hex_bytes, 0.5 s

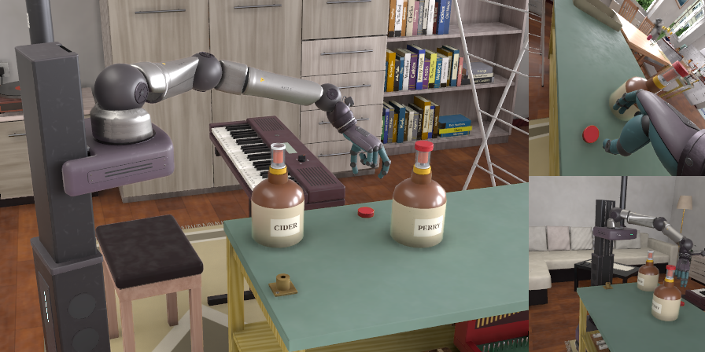R 289 792 1935, 4 100 -2, 91 -5 -42, 60, tips 15 9 124, 24 84 125, 6 84 125, -10 40 66, -22 39 60. Base. Camera 927, 0 38 92, 100 0 0

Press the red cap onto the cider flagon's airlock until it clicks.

8067E1B8385E7F27455EA800800800800800800800800800800800800800800800800800800
